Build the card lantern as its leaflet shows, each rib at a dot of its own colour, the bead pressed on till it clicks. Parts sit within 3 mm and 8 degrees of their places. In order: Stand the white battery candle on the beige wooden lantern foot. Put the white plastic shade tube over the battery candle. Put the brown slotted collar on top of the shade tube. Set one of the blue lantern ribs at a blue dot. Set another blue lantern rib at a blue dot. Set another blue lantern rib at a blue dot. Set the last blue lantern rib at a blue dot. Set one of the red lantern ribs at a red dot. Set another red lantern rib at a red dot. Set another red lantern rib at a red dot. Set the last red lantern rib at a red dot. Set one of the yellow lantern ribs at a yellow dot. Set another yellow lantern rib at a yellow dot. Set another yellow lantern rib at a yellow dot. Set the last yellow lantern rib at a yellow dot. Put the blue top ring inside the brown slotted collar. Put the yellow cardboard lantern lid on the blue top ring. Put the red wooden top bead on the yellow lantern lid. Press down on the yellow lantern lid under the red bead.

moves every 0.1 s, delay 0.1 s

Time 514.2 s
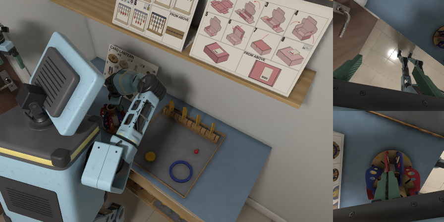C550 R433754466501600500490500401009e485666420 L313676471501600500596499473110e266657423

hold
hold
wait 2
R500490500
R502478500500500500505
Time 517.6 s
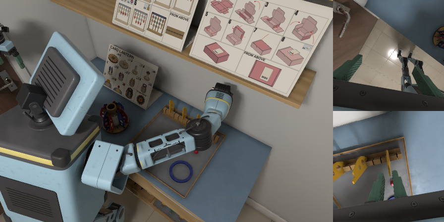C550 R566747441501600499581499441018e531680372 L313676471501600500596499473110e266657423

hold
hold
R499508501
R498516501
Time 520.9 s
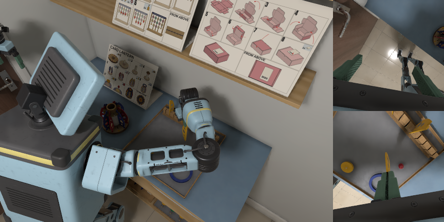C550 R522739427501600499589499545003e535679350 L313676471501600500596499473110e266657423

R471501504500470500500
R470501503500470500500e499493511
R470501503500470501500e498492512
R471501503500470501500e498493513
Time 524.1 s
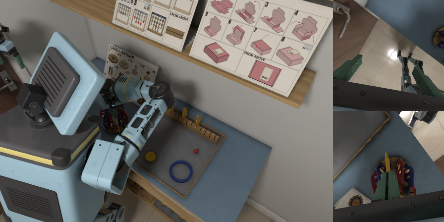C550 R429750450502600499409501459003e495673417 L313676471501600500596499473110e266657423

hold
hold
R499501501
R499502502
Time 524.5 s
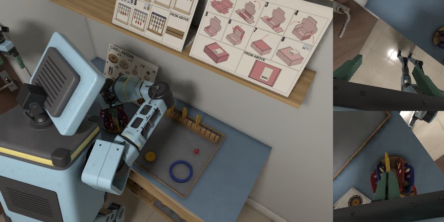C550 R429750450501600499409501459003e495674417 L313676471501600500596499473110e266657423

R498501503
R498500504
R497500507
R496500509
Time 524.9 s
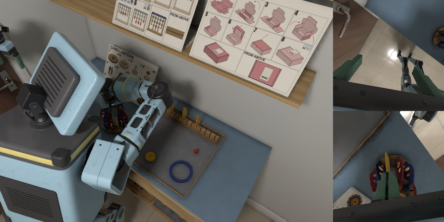C550 R428750452501600499409501459003e493674418 L313676471501600500596499473110e266657423

R497500507
hold
R500500500
hold
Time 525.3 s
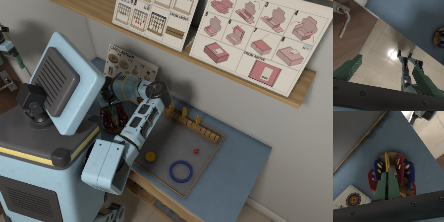C550 R427750454501600499409501459003e492675419 L313676471501600500596499473110e266657423

hold
hold
R503500494
R505500489
R504500491
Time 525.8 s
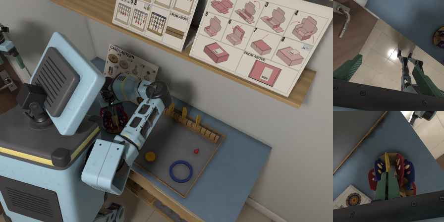C550 R428750452501600500409501459003e494674418 L313676471501600500596499473110e266657423

hold
hold
hold
R499500500
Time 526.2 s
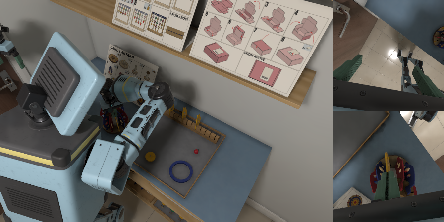C550 R428750451501600499409501459003e495674417 L313676471501600500596499473110e266657423

R499500501
R498500503
R498500504
R497500507
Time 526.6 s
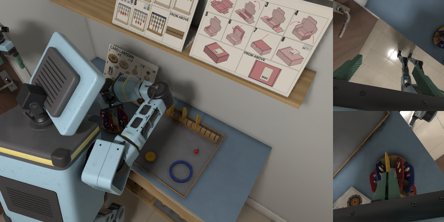C550 R428750451501600499409501459003e494674418 L313676471501600500596499473110e266657423

R496500509
R497501506
R499501502
hold
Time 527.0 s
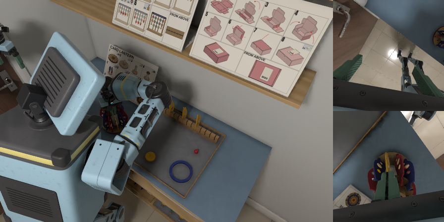C550 R426750454501600499409501459003e492675419 L313676471501600500596499473110e266657423

hold
R501500496
R503500493
R504500492e505495496
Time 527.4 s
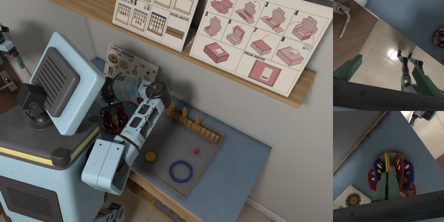C550 R427750453501600500409501459003e493675418 L313676471501600500596499473110e266657423

R504500492
R502499495
hold
hold
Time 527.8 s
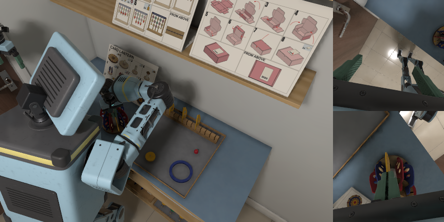C550 R428750450501600499409501459003e494673417 L313676471501600500596499473110e266657423

hold
R500500501
R499500502
R498501502
R498500503
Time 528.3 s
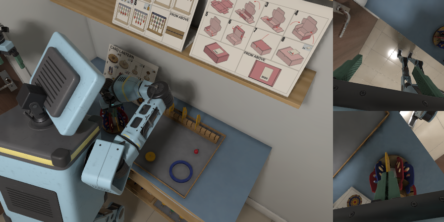C550 R428750451501600499409501459003e494674418 L313676471501600500596499473110e266657423

R497500507
R496500509
R497500507
hold
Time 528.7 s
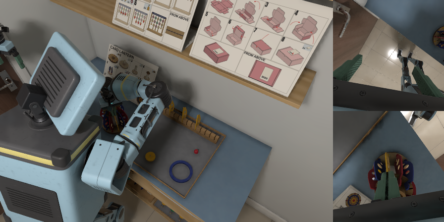C550 R426750454501600499409501459003e492674419 L313676471501600500596499473110e266657423

hold
hold
R499500503
R498501505
R498502504
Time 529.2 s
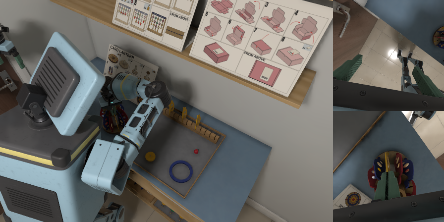C550 R426750455501600499409501459003e491674419 L313676471501600500596499473110e266657423

R499502503
R499505502
R500508500
R500509500
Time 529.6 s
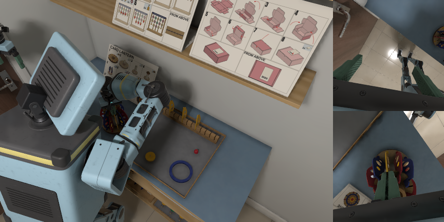C550 R426752456501600499409501459003e490676420 L313676471501600500596499473110e266657423

R500508500
R500505500
hold
hold
hold
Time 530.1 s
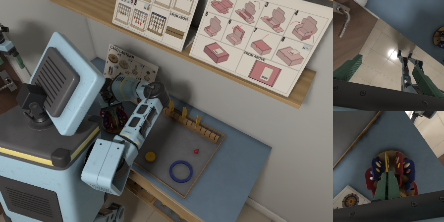C550 R425754456501600499409501459003e490677420 L313676471501600500596499473110e266657423

R501503500500500500510
hold
R500501500
hold
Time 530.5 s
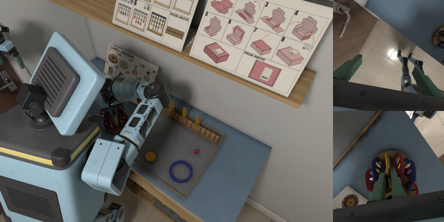C550 R426755456501600499409501459013e490677420 L313676471501600500596499473110e266657423

hold
hold
R500489500
R501477500500501500505
R507470499500506500500
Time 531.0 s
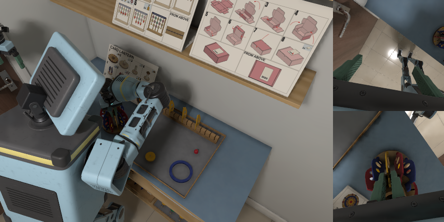C550 R426752456501600499409501459013e491675420 L313676471501600500596499473110e266657423

R514471499500513500500
R522482499500522500500e516486487
R528494500500528500500e518491486
R530500500500531500500e520496485
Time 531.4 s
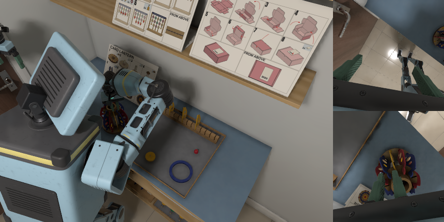C550 R433742456501600500401501483018e497669414 L313676471501600500596499473110e266657423

R531500500500531500500e519497485
R531501499500531500500e519497484
R531501499500531500500
R531501500500531500500
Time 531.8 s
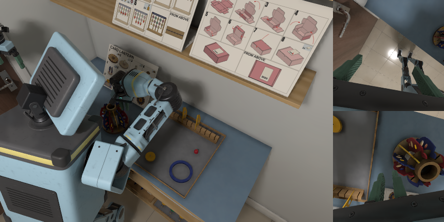C550 R446742456501600500405501530018e506668408 L313676471501600500596499473110e266657423

R532501500500531500500
R531500500500531500500
R531500499500531500500
R531501499500531500500e513497484
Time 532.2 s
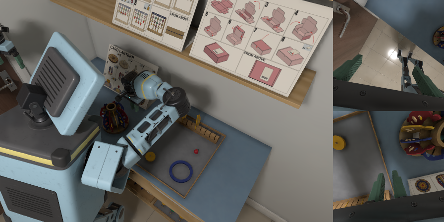C550 R460742456501600500429501570018e513669401 L313676471501600500596499473110e266657423

R532501499500531500500
R531501499500531500500
R531500500500531500500
R531501500500531500500
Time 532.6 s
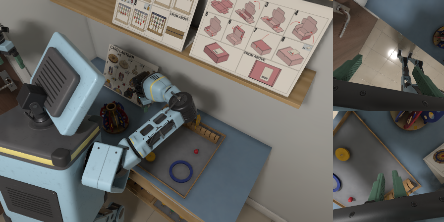C550 R474743455500600500469500595018e518669394 L313676471501600500596499473110e266657423

R531501499500531500500
R531500499500531500500e509499485
R531500499500531500500e507498487
R531500500500531500500e507501488
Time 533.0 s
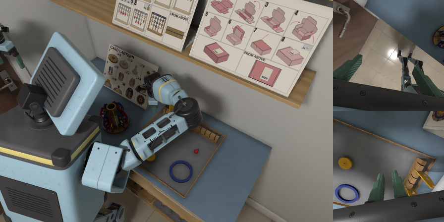C550 R487743455500600500516500599018e522669388 L313676471501600500596499473110e266657423

R531501500500531500500e507502488
R531502499500531500500e506501489
R531500499500531500500
R531500499500531500500
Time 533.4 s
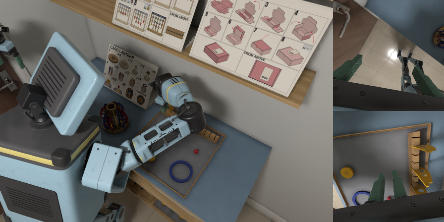C550 R501743455500600500559500580018e525670383 L313676471501600500596499473110e266657423

R531501500500531500500
R531501500500531500500
R531501499500530500500
R531501499500531500500e502500495
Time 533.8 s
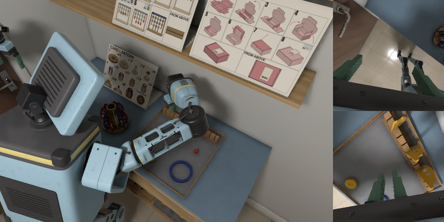C550 R514743455500600500590500545018e527672380 L313676471501600500596499473110e266657423

R531501499500531500500
R531500500500531500500e503508496
R531501499500531500500
R532501499500531501500
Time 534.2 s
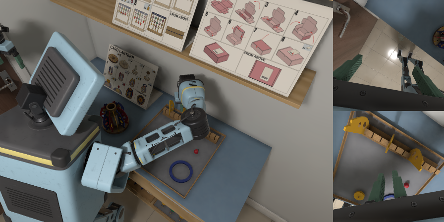C550 R528744455500600500600500498018e528674379 L313676471501600500596499473110e266657423

R531500499500530501500
R529502499500530500500
R526503500500528500500
R519509500499520499500
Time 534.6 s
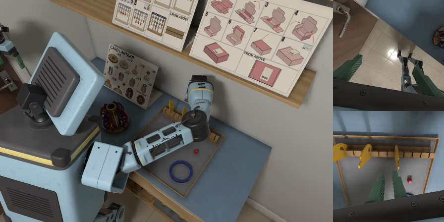C550 R541744455500600501589501454018e528676380 L313676471501600500596499473110e266657423

R511513500498510498500
R505509500
hold
R500500500500500500500
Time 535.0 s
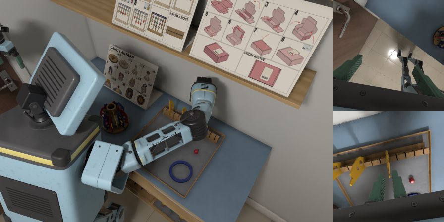C550 R546748455501600499581498442018e527677382 L313676471501600500596499473110e266657423

hold
R500501500
R500507500
R500513500
R501516501
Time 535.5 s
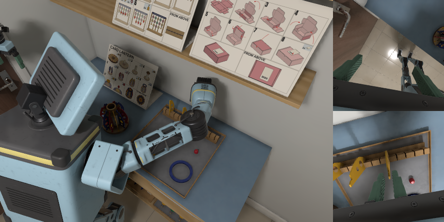C550 R545750455501600499581498442018e527679382 L313676471501600500596499473110e266657423

R501514501
R500509500
hold
hold
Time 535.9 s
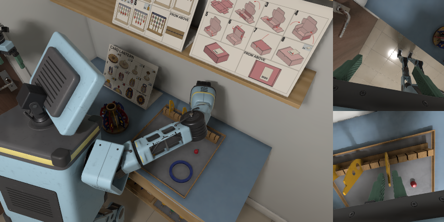C550 R546755455501600499581498442018e527681383 L313676471501600500596499473110e266657423

R500499500501500500482
hold
R500500500500500500500
hold
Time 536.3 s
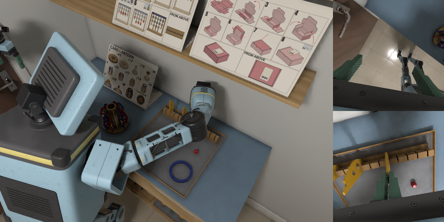C550 R546755455501600499581499442003e527680382 L313676471501600500596499473110e266657423

hold
hold
R500489500
R499476500
R496463496e501481491
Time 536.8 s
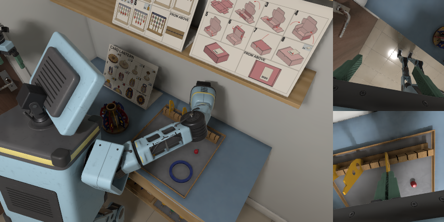C550 R546752455501600499581499442003e527678382 L313676471501600500596499473110e266657423

R491459489
R481472475
R472490462
R467498458499498500500e513509455
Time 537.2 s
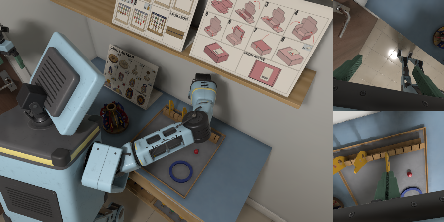C550 R540738447502600499581498442003e531673368 L313676471501600500596499473110e266657423

R463497465499495501500
R458491485499485501500
R452485504500475501500
R449483514500470500500
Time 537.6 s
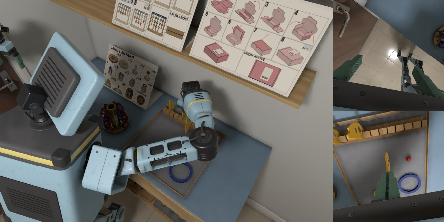C550 R523735436501600499590499456003e533674361 L313676471501600500596499473110e266657423

R449483516499470500500e492485526
R450482517499470501500e488482529
R450482517500469501500e487482529
R450483516500470501500
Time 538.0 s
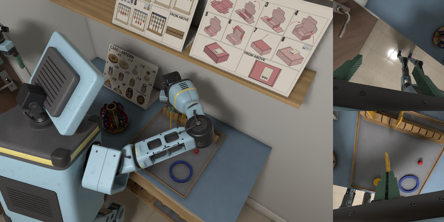C550 R501728443501600499600499500003e528667373 L313676471501600500596499473110e266657423

R450482516501470501500
R450482516501470500500
R450482516500470500500
R451482516500470501500e475484531
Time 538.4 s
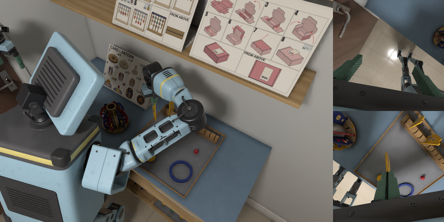C550 R479720450501600500589499545003e520662387 L313676471501600500596499473110e266657423

R450483516500470501500e473486531
R449484514500470500500e471489531
R447486512501470500500
R446492507501470501500
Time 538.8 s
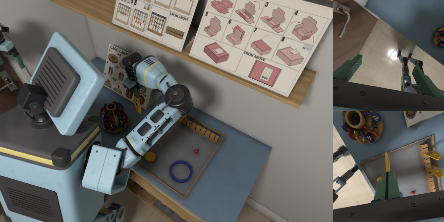C550 R457712456501600499560500580003e507656401 L313676471501600500596499473110e266657423

R446497503500470501500
R446499501500470500500
R445499501501470500500
R445500500501470501500e463499523
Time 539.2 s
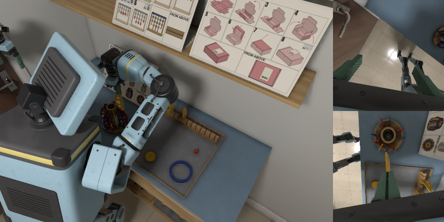C550 R433711457501600500519500598003e493656412 L313676471501600500596499473110e266657423

R445500500500470501500e461499521
R445500500500470500500
R449505500501472500500
R464520501501480500500
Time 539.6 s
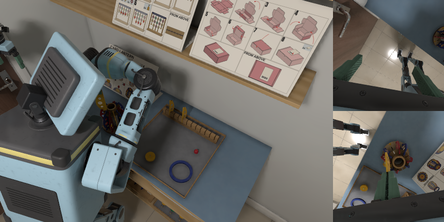C550 R409711457501600500473500596003e475657421 L313676471501600500596499473110e266657423

R481537503500489500500
R495549504
R502553504
R503553503e502524506
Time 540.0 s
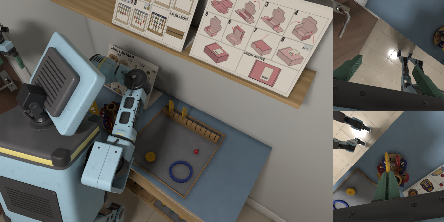C550 R401728458501600500459500591003e471668426 L313676471501600500596499473110e266657423

R503550503e500522505
R503541502
R502529501
R501515501
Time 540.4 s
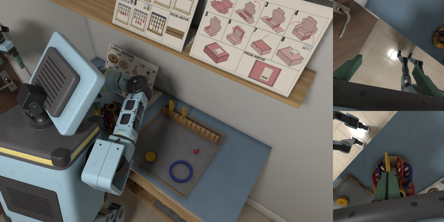C550 R403748459500600500459500591003e471676427 L313676471501600500596499473110e266657423

hold
hold
hold
R501500501
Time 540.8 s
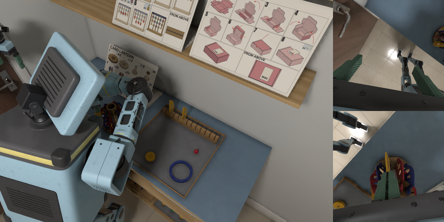C550 R403750459500600500459500591003e471677427 L313676471501600500596499473110e266657423

R502501502
R504501503
R505501503
R508500504
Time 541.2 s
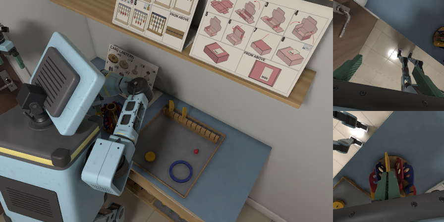C550 R404750460500600500459500591003e472677427 L313676471501600500596499473110e266657423

R510500504
R507500503
hold
hold
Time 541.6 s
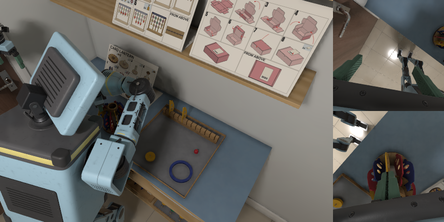C550 R407750462500600500459500591003e474677427 L313676471501600500596499473110e266657423

hold
R496500498
R493500497
R492500496
R493500497
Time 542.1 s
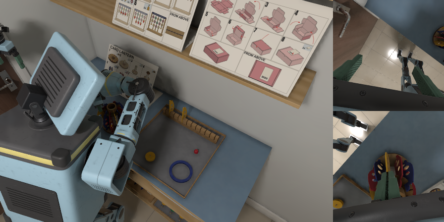C550 R405750461500600500459500591003e472677427 L313676471501600500596499473110e266657423

R495500498
hold
hold
hold
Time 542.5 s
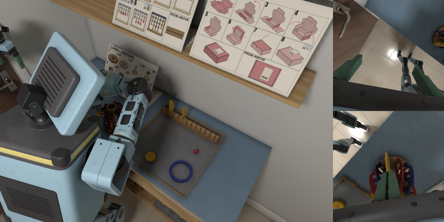C550 R403750460500600500459500591003e471677427 L313676471501600500596499473110e266657423

R501500500
R502500500
R504500501
R505500502
R508500504
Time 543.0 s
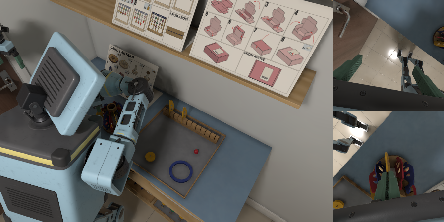C550 R405750460500600500459500591003e472677427 L313676471501600500596499473110e266657423

R510500504
R507500503
hold
hold
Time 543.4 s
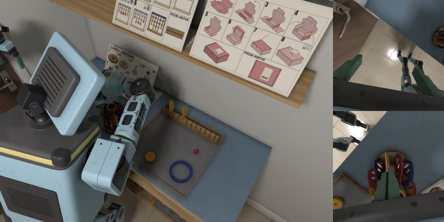C550 R408750462500600500459500591003e474677427 L313676471501600500596499473110e266657423

hold
hold
R503500501
R506500502
R505501502
